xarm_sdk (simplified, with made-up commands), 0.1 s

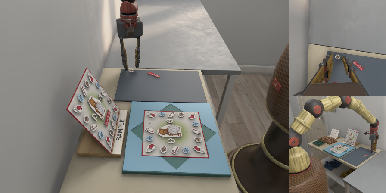R 771 -64 46, -1 0 -100, -97 -23 1, 34. Camera 655 710 495, 6 -78 -63, -100 -8 0
arm.set_servo_cartesian([771.0, -64.1, 46.1, 179.6, 0.2, -76.4])
arm.set_gripper_position(217)

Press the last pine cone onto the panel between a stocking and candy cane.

arm.set_servo_cartesian([771.0, -63.8, 40.3, 179.6, 0.3, -76.4])
